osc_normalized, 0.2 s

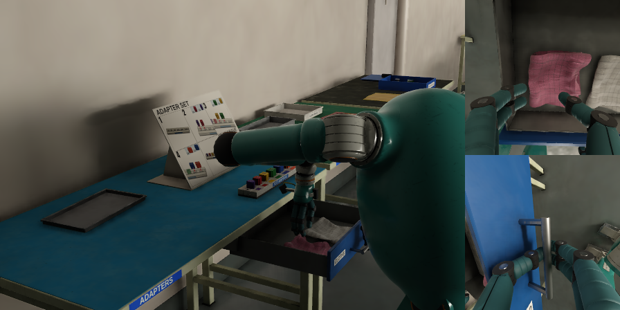R 299 -134 673, 43 19 -88, -81 -34 -47, 0, tips 0 -2 142, 12 9 146, -12 9 146. L 389 60 749, 0 -1 -100, 39 -92 1, 50, tips 0 34 145, 12 -33 147, -12 -33 146. Base. Camera -881 1237 1481, 78 -56 -28, -59 -81 -2

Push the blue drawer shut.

[0.000, 0.000, 0.000, 0.000, 0.000, 0.000, 1.00, 0.000, 0.000, 0.000, 0.000, 0.000, 0.000, 0.000, 0.000, 0.000, 0.065, -0.034, 0.266, 0.000, 0.000, 0.000, 0.20, 0.000, 0.000, 0.000, 0.000, 0.000, 0.000, 0.000, 0.000, 0.000, 0.000, 0.000, 0.000]
